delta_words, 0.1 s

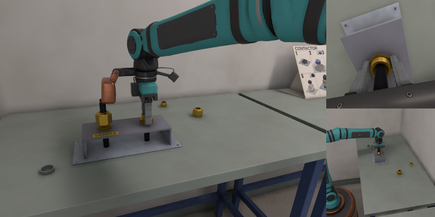R -49 266 625, 0 100 0, 25 0 -97, 37. Camera 350, 0 35 94, 100 -1 0

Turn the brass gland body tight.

R left 1 up 1 cw 33 close 10
